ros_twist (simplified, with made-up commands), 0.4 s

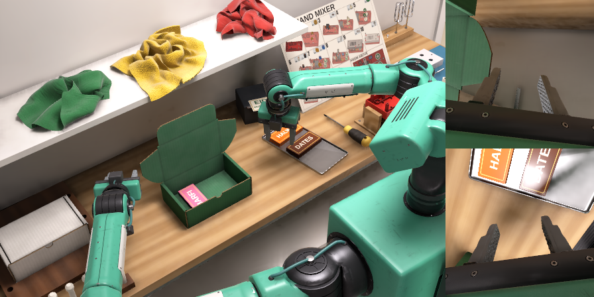R 634 -64 97, 10 -11 -99, -78 -63 -1, 62. L 685 407 159, 83 -41 -37, 45 90 -1, 55. Base. Camera -438 685 1211, 67 -35 -66, -51 -86 -6

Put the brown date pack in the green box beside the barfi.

right_twist: {linear: {x: 0.028, y: -0.195, z: -0.055}, angular: {x: 0.00, y: 0.01, z: -0.90}}
right_gripper: {position: 0.062}
left_twist: {linear: {x: 0.000, y: 0.000, z: 0.000}, angular: {x: 0.00, y: 0.00, z: 0.00}}
left_gripper: {position: 0.055}
cmd_vel: {linear: {x: 0.000, y: 0.000}, angular: {z: 0.000}}
